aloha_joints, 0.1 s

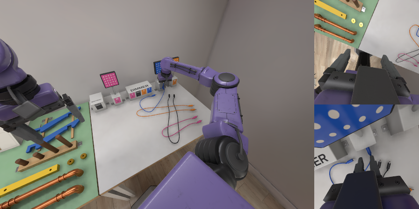R joints 116 69 59 75 -62 -85 57, 577 -542 898, 24 -11 -97, -46 -89 -2, 21. L joints 154 16 56 92 2 -103 86, 422 41 1118, 0 0 -100, 0 -100 0, 94. Torso joints 663. Base. Head -42 46. Camera 110 -55 1381, 52 -47 -71, -67 -74 0
[2.680, 0.282, 0.974, 1.610, 0.029, -1.803, 1.504, 1.00, 2.018, 1.199, 1.023, 1.301, -1.076, -1.490, 0.987, 0.22, 0.663, 0.000, 0.000, 0.000, -0.738, 0.796]

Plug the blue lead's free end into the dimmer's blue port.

[2.680, 0.280, 0.975, 1.607, 0.030, -1.804, 1.504, 1.00, 2.088, 1.153, 0.952, 1.406, -1.109, -1.553, 1.587, 0.22, 0.663, 0.000, 0.000, 0.000, -0.737, 0.796]
